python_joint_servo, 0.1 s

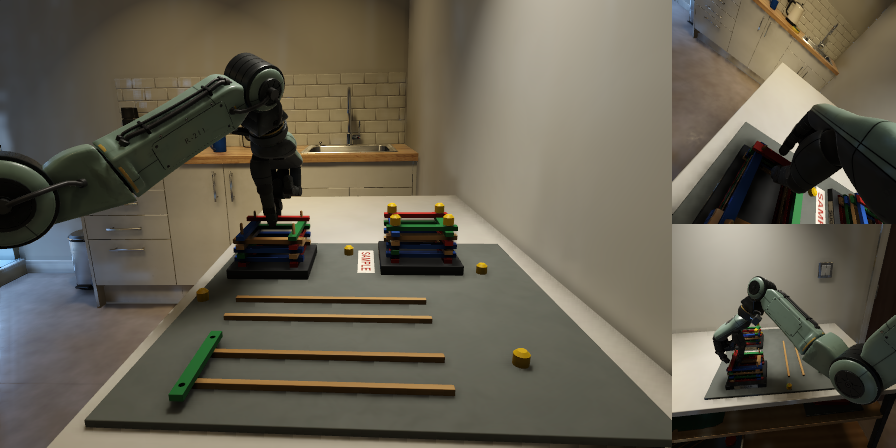R joints -34 23 96 26 -91 -41, 505 409 96, 2 0 -100, 14 99 0, 9, tips 19 36 148, 21 77 150, 9 51 82, -13 49 75. Torso joints 690. Base. Camera 605 -366 284, 2 96 -26, 100 -3 -2
arm.servo_j([-0.592, 0.396, 1.678, 0.456, -1.591, -0.720])
arm.gripper.move(0.009)
arm.move_thumb(0.019, 0.036, 0.148)
arm.move_index(0.021, 0.077, 0.150)
arm.move_middle(0.009, 0.051, 0.082)
arm.move_ring(-0.013, 0.049, 0.075)
torso.move(0.690)
base.move(0.000, 0.000, 0.000)

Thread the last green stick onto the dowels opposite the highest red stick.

arm.gripper.move(0.010)
arm.move_middle(0.008, 0.052, 0.087)
arm.move_ring(-0.013, 0.049, 0.078)
